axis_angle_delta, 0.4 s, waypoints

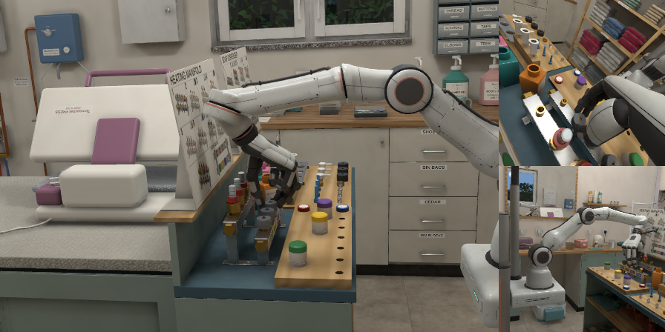R 664 -85 970, 11 -9 -99, -89 -45 -6, 26, tips 21 44 176, 34 89 178, 9 92 178, -14 61 80, -31 59 73. Base. Camera 450 1349 1435, 17 -95 -25, -98 -17 -5

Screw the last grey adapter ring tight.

position: 0.1 0.0 -0.1; rotation: 0.01 0.02 1.00 9.1; gripper: 2.8; thumb: 0.0 -0.1 0.0; index: 0.0 0.2 0.0; middle: 0.0 0.1 0.0; ring: -0.1 0.0 0.0; little: 0.1 0.0 0.1
base: 0.0 0.0 0.0
